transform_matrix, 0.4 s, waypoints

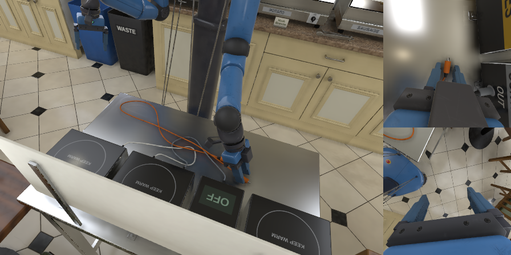R 354 -306 183, 20 -7 -98, 81 -55 20, 94. L 452 469 24, 3 45 -89, 100 -7 0, 32. Base. Camera 915 509 680, -60 -33 -73, -54 84 7
right matrix: 0.555 0.807 0.202 0.354 0.830 -0.555 -0.065 -0.306 0.060 0.204 -0.977 0.183; gripper: 0.094
left matrix: 0.060 0.998 0.026 0.452 0.890 -0.065 0.450 0.469 0.451 -0.003 -0.892 0.024; gripper: 0.032
base: 0.000 0.000 0.000

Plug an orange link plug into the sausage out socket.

right matrix: 0.557 0.806 0.199 0.354 0.829 -0.555 -0.072 -0.306 0.052 0.205 -0.977 0.183
left matrix: 0.070 0.997 0.035 0.452 0.890 -0.079 0.449 0.473 0.450 0.000 -0.893 0.018
base: 0.001 0.000 -0.001
